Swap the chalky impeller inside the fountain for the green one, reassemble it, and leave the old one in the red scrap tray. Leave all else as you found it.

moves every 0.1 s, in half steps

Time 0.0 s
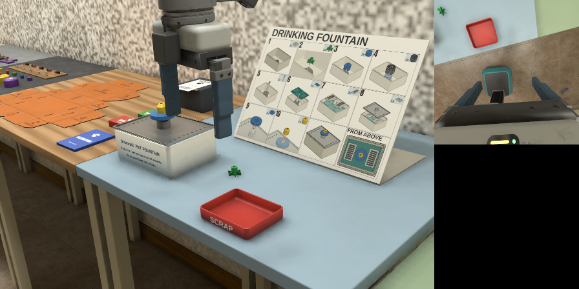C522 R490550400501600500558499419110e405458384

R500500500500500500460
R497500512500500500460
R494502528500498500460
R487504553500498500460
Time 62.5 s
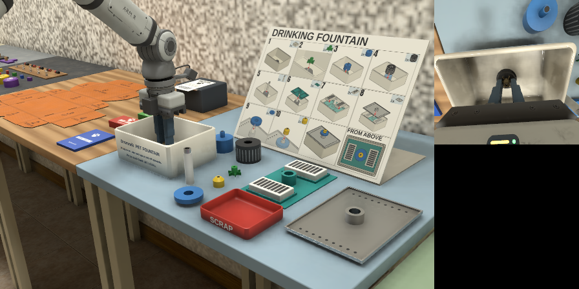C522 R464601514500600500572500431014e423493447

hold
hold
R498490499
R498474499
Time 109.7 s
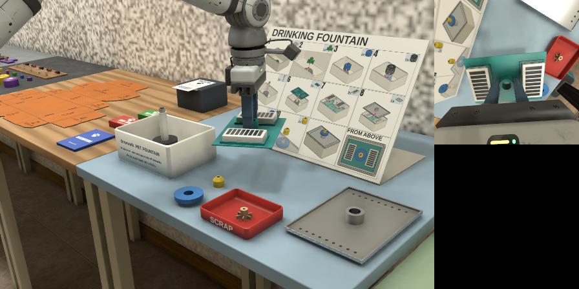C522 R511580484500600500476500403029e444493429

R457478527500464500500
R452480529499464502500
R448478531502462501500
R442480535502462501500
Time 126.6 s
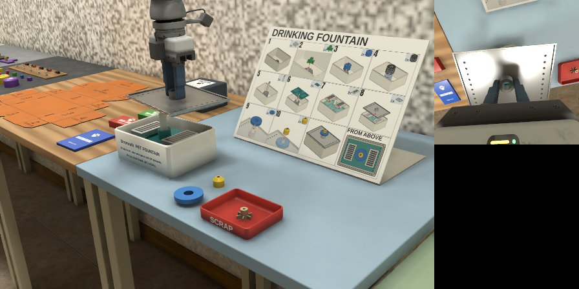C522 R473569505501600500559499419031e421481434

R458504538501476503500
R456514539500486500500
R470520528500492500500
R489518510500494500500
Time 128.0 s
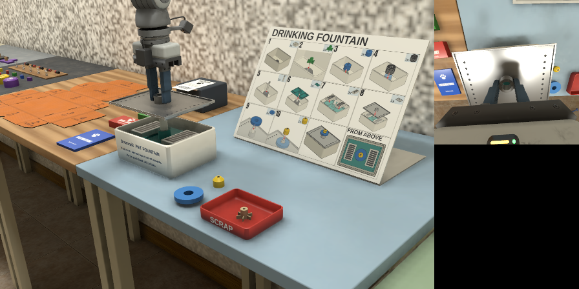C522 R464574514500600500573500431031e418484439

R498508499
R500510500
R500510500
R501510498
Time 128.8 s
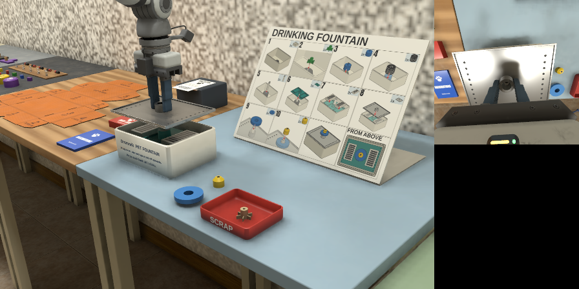C522 R464579513500600500573500431031e419485440

R498508499
R500510500
R500510500
R500510500
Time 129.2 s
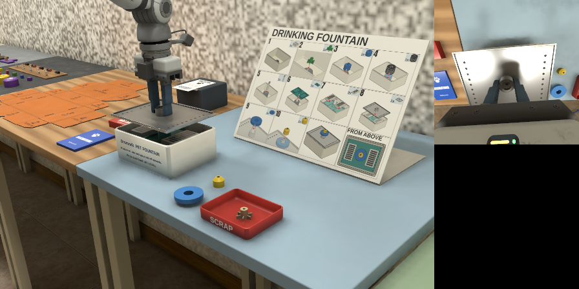C522 R464581514500600500573500431031e419486441

R498510499
R498510499
R501510498
R501510498
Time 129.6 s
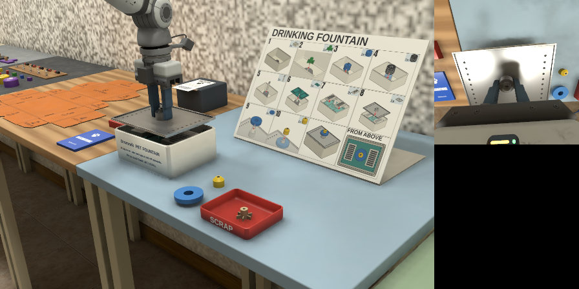C522 R464584513500600500573500431031e420486442

R500510500
R500508500
R500508500
R500508500
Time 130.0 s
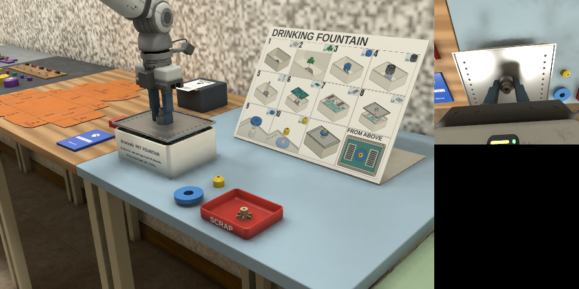C522 R464586513500600500573500431031e420487442

R498510499
R498510499
R500508500
R500506500
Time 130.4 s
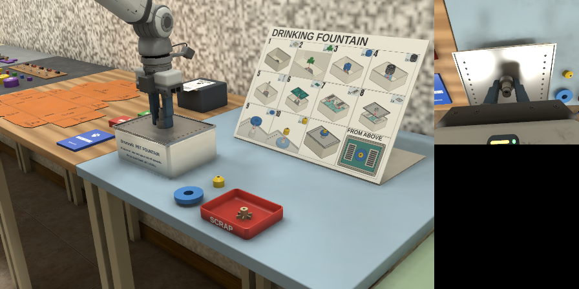C522 R464588513500600500573500431031e421488443

hold
hold
R500502500502500501517
hold
hold
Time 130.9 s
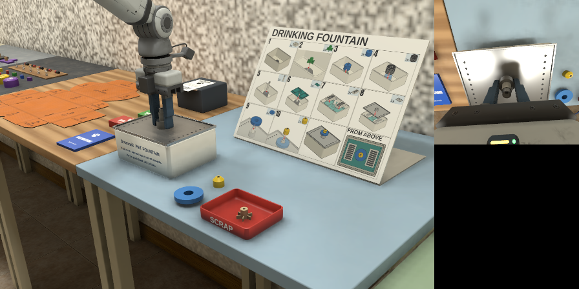C522 R464589514500600500573500431037e421488443

hold
hold
hold
hold
R500490500
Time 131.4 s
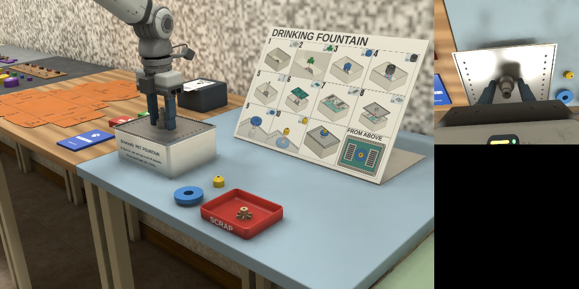C522 R464589514500600500573500431048e421488443

R498472499
R498452499
R500438500
R503440493
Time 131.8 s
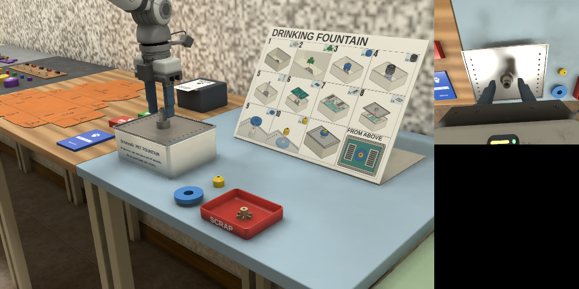C522 R463580514500600500573500431048e419485440

R507456479500500500524
R513476457
R519494434
R528510416
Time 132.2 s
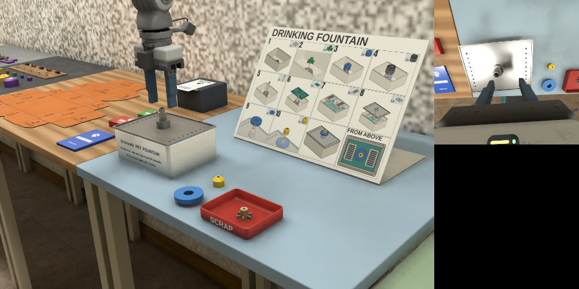C522 R466574505500600500573500431058e418479434

R529520408
R529526408
R529530408
R529536408
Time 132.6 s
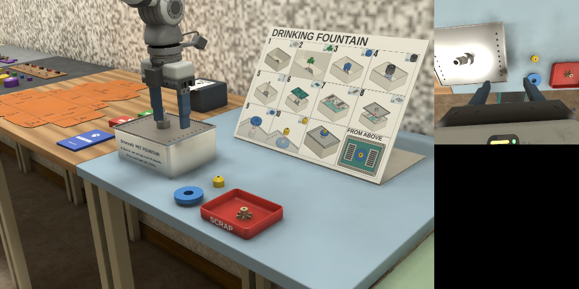C522 R472578487500600501573500431072e420474424

R528540410
R526548415
R524558423
R519562438
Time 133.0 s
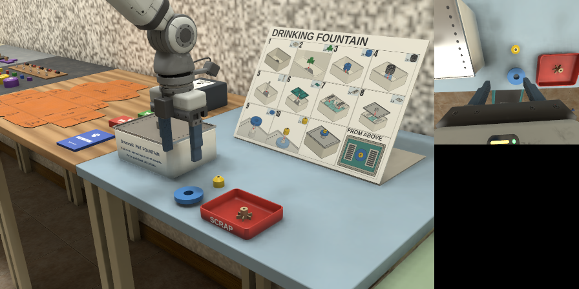C522 R478590466500600501573501432072e425473418

R512562459
R506550478
R502534492
R499518497
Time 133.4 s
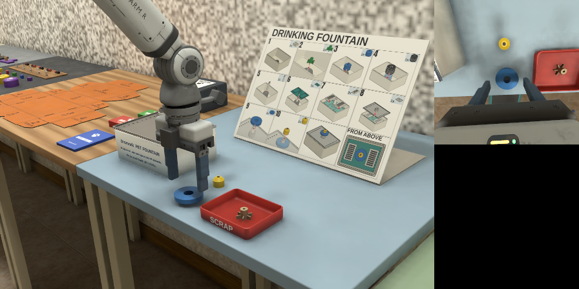C522 R480601460500600500573500432072e430477419

R500506500
hold
hold
R500502500
R500514500500502500500
